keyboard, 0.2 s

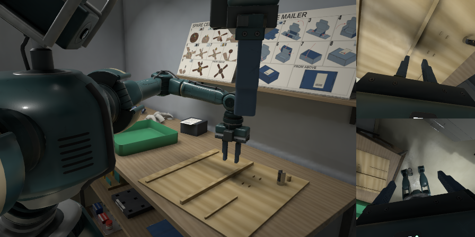R 83 53 311, 0 100 0, -24 0 -97, 110. L 192 377 843, 1 100 0, 85 -1 -53, 33. Base. Camera 477, 0 26 96, 100 -1 0

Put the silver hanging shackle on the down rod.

L> d27 r19 s4 q20 z7
